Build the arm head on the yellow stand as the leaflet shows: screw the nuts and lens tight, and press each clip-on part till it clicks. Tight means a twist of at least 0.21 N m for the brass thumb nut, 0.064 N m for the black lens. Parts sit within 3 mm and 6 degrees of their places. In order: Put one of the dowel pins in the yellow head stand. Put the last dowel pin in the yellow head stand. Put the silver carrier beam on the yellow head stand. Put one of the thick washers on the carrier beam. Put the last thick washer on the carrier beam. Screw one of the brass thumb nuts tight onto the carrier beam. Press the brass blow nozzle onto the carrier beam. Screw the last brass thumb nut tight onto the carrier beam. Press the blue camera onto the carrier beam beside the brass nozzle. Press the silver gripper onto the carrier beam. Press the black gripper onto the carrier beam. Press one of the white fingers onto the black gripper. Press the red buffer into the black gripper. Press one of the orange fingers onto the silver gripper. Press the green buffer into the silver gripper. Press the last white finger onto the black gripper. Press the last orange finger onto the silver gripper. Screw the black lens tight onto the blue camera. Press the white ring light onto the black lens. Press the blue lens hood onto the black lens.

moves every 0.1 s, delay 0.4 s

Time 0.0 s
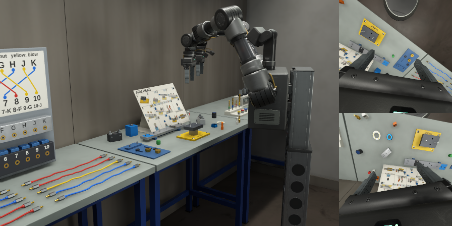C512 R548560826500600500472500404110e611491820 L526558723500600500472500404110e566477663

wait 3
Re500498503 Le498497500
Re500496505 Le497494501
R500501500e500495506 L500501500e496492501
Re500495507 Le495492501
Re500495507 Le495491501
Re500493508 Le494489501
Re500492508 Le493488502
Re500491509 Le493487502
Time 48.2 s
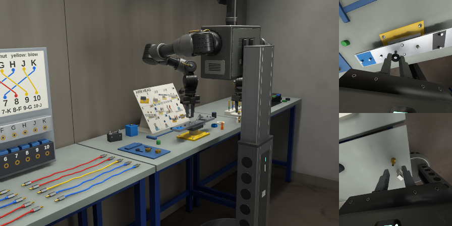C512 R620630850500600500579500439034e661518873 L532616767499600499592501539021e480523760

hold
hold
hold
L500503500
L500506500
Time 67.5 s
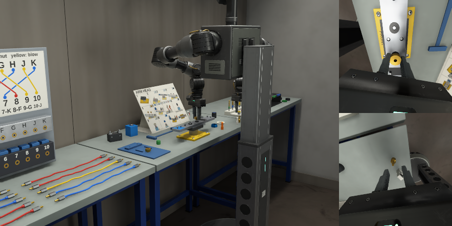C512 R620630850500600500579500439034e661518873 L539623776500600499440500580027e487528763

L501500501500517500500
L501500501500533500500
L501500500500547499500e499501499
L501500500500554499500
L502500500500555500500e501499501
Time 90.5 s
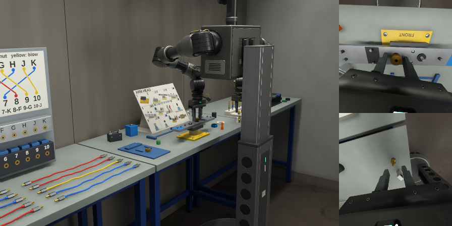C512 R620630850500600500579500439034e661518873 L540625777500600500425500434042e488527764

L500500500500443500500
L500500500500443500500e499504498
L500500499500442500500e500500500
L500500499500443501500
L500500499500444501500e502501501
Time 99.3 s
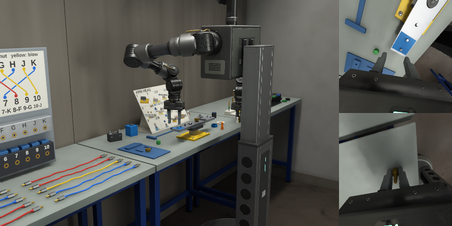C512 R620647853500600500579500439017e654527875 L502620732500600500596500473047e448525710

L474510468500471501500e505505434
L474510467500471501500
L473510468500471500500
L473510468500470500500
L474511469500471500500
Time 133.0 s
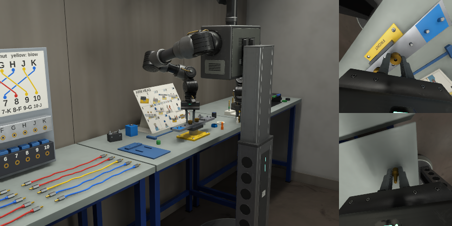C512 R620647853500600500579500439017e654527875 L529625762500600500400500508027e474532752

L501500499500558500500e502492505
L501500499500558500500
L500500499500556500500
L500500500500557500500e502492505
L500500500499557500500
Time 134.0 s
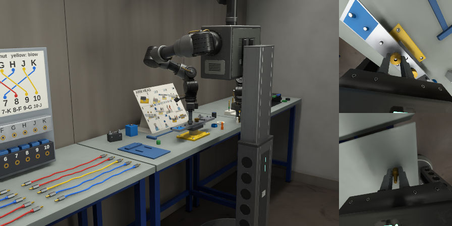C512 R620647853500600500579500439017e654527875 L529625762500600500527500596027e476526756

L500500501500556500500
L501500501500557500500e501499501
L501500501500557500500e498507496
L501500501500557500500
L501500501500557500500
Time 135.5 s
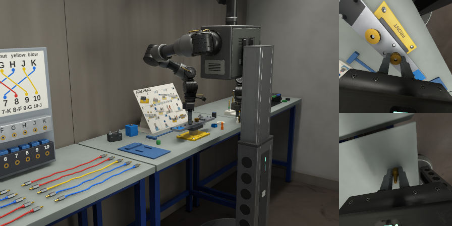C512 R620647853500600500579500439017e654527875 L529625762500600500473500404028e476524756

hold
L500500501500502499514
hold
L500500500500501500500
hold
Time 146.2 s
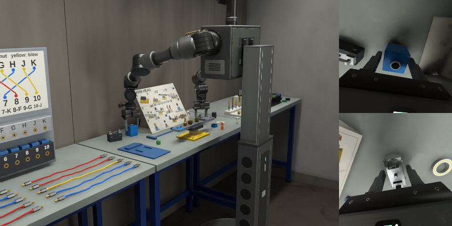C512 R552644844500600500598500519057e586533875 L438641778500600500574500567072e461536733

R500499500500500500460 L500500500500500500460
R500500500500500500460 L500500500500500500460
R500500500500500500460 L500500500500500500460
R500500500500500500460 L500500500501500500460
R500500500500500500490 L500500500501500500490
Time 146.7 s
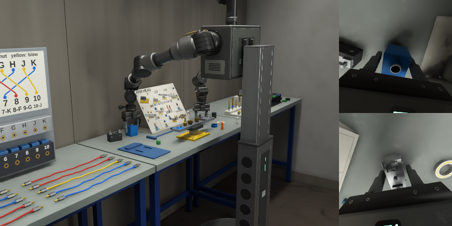C512 R552645844500600500598500519048e586534875 L438642778500600500574500567069e462537733

R500500500500500500490 L500500500500500500490
R500500500500500500490 L500500500500500500490
hold
hold
hold
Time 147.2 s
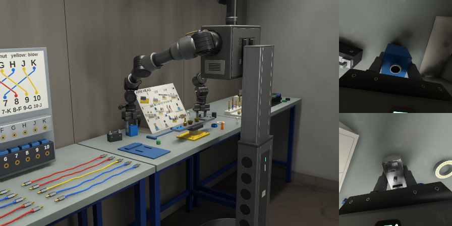C512 R552645844500600500598500519039e586534875 L438642778500600500574500567056e462537733

hold
L500493499
L502485498500501500500
L510472495500506500500
L521463490500511500500
L532464485500517500500e479469473
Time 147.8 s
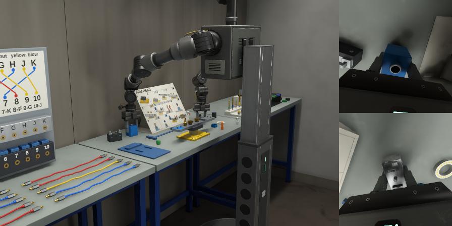C512 R552645844500600500598500519039e586534875 L438640778500600500574500567056e461537732

L539470480500521499500e483473475
L544476478499524499500
L546480477499525499500
L548483476500526499500
L548486476500526500500
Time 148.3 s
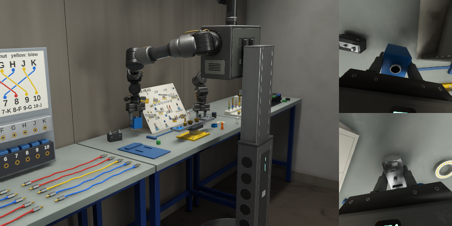C512 R552645844500600500598500519039e586534875 L453624771499600501590500544056e451523720

L548488476499526500500
L548488476499526499500
L548488476499527499500e501494507
L548488475499527499500e504494514
L549489476500526500500e507498521
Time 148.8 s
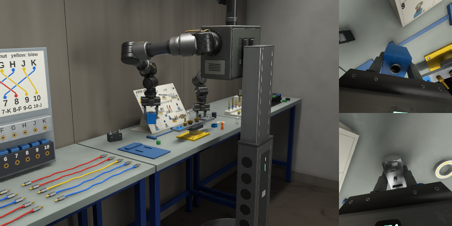C512 R552645844500600500598500519039e586534875 L477616758499600501600501499056e448518714

L549491476500526500500e510502527
L546497477499525500500e514510532
L539503481499521499500e517513531
L526509487499514499500e512517519
L512511494500507500500e506516507
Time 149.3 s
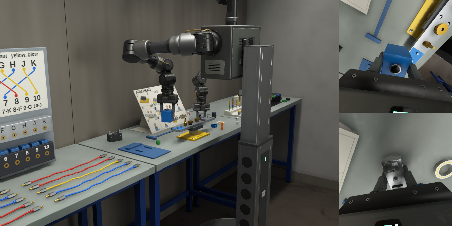C512 R552645844500600500598500519039e586534875 L500611747500600501590501457056e451517722

L504508497500502500500e502510501
Le501503500
hold
hold
L500503501
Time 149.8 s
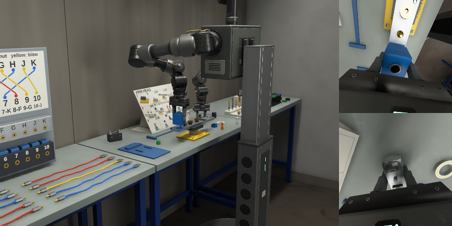C512 R552645844500600500598500519039e586534875 L512615741500600500578500438056e456524731

L499506501
L499505500
L500503500
L501503500
L501503500
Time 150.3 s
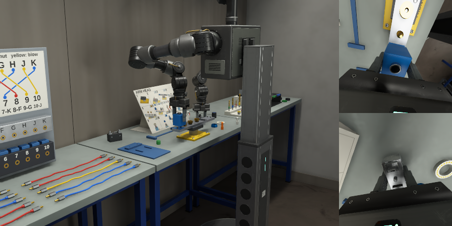C512 R552645844500600500598500519039e586534875 L512617741500600500579500438056e456526730

hold
hold
L500499499
L500496499500498500500
L500495500500491500500
L501496500500484500500
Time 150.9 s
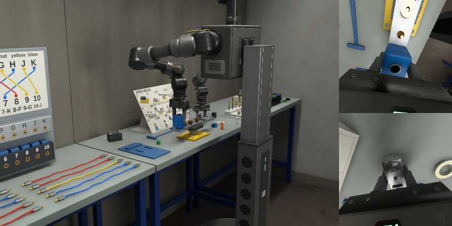C512 R552645844500600500598500519039e586534875 L512618741500600500579500438056e456526730

L501498500500477500500
L500499500500472500500e500496502
L500499500500470500500
L500498500500470500500
L500498500500470500500
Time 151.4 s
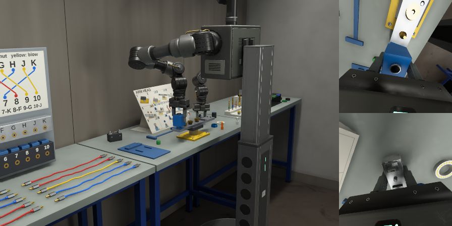C512 R552645844500600500598500519039e586534875 L512617741500600500590500457056e456526730

L500499500500469500500
L500499500500469500500
L500499500500469500500e501496503
L500498500500470500500
L500498500500470500500
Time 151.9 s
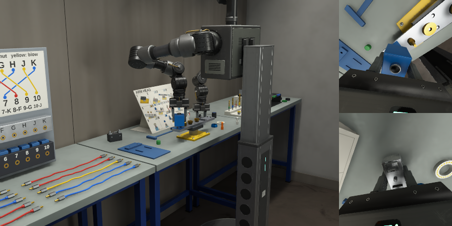C512 R552645844500600500598500519039e586534875 L512617741500600500599500511056e456525730

L500499500500470500500
L500499499500472501500
L500499499500479500500
L501499500500486500500
hold
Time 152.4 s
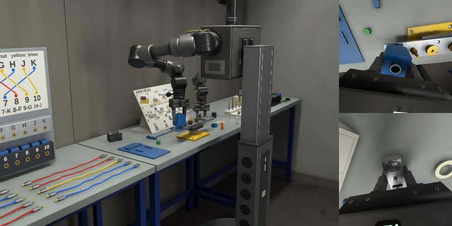C512 R552645844500600500598500519039e586534875 L511616741500600500578500562056e456524731

L500499500500498500500
hold
hold
L500501500
L500502499
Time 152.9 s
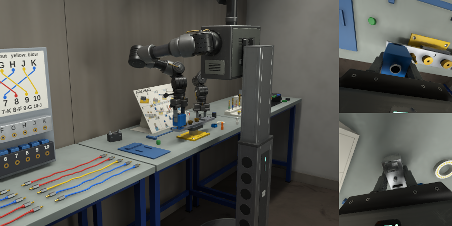C512 R552645844500600500598500519039e586534875 L512616741500600500562500578056e456524731

L501503499
L500503500
L500503500
L500502500
L500501500
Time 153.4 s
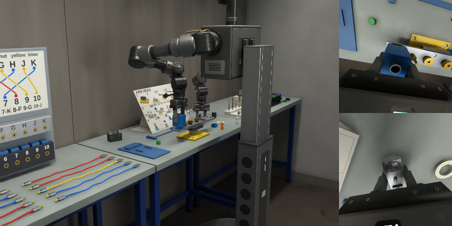C512 R552645844500600500598500519039e586534875 L512618741500600500562500578056e456525731

L500500500
hold
hold
L501503500
L501508500
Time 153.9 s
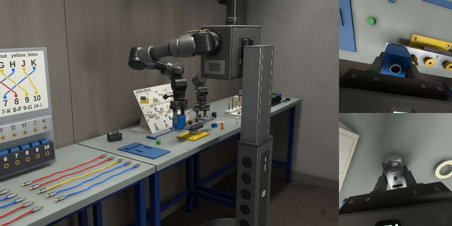C512 R552645844500600500598500519039e586534875 L511619741500600500562500578056e456526730

L500510499
L500511499
L500511499
L500510499
L500504499
L500499499
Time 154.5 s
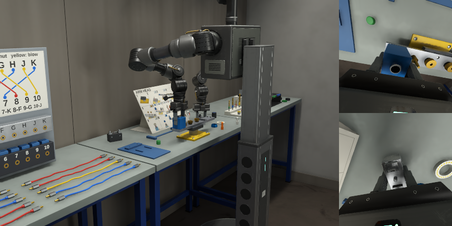C512 R552645844500600500598500519039e586534875 L511621741500600500562500579056e456528729

L500498499
hold
hold
hold
hold
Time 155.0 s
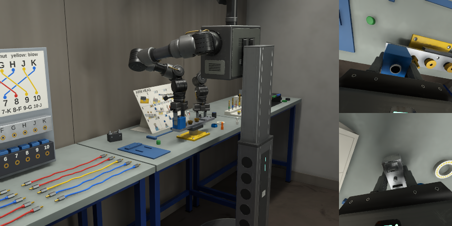C512 R552645844500600500598500519039e586534875 L511621741500600501561500579056e457528729

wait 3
L500500500499501500512
hold
hold
L500500500
R500499499 L500499500500500500500
R500493499 L500493500
R500484499e500487504 L500485499
R501470496500498500500e499477506 L500472499e499471510
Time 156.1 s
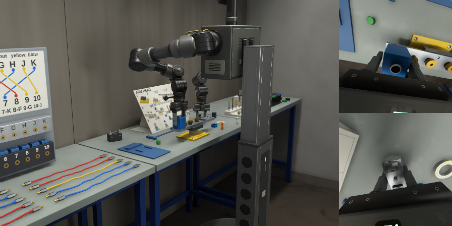C512 R552645844500600500598500519039e586534875 L511621741500600500562500579068e457528730

R503458490500495500500e499472507 L498463499500499500500e498460509
R505454480500490500500e495473504 L488468501500495500500
R507457471500485500500e487474500 L476479502500491500500
R508465461500480500500e477480494 L461493503500486500500
R509472455500477499500 L450503503500482499489
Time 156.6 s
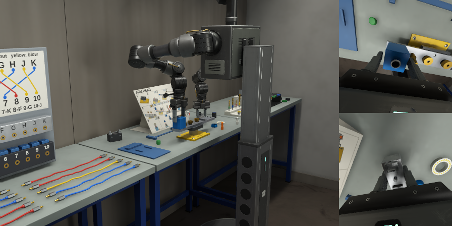C512 R552636842500600500598500521040e586526877 L511612741500600500562500579068e456517733

R510479451500475499500 L446509504500481499500
R512485450500475499500 L447510505500481500500
R512493453500476500500 L449511505500481501500
R512500458499478500500 L448511506500480501500
R508507472499486500500 L448511505500480500500e497501479
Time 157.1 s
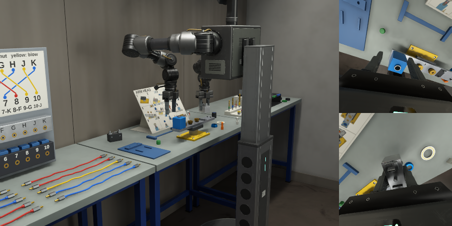C512 R557618825500600500586500552040e573517873 L493606743500600500542500591066e447509711

R503511488500494500500 L448511505500481500500
R501508496 L447511506500481501500
L449511506500481501500
L448511506500480501500
R500499500 L448512505501480501500
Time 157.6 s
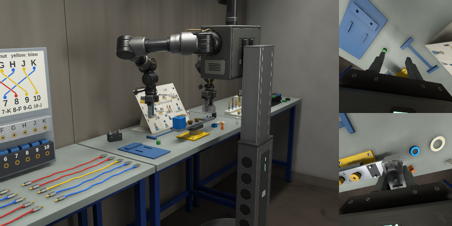C512 R562618804500600500562500578040e556524860 L463612746501600499504501600057e444510698

L447511505501481501500
L448512505500481501500
L451513506500482501500
L457515506500484501500
R501499500 L471515504500489501500
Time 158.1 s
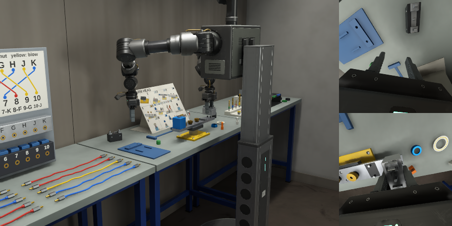C512 R562619804500600500562500578039e556525860 L438618748500600500472500596057e445515699

L486514502500494501500
L496508500
hold
L500500500
hold
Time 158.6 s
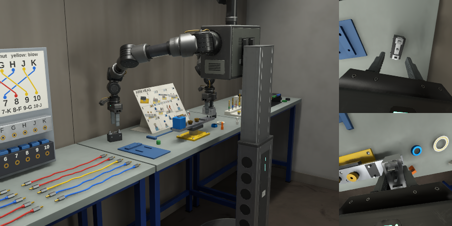C512 R561619804500600500562500578039e556525860 L416625751500600500447501585057e448524710

hold
R500502501
R500505501500499500500
R500505500
R500503500
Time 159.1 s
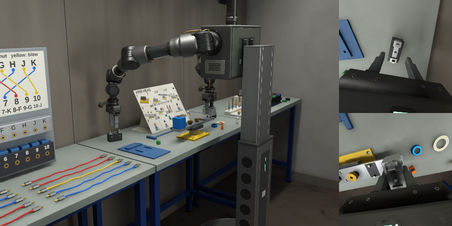C512 R562619804500600500562500578039e556525860 L416627751500600500447500584057e448524710

R500502500
R500502500e499500499
Re498499498
R500500500
hold
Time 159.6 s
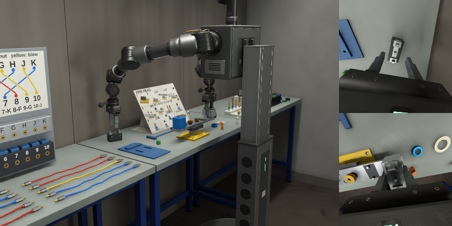C512 R562621804500600500561500579039e558528860 L416627751500600500447500585057e448524710

hold
R500503500
R500507500
R500510500
R500510500
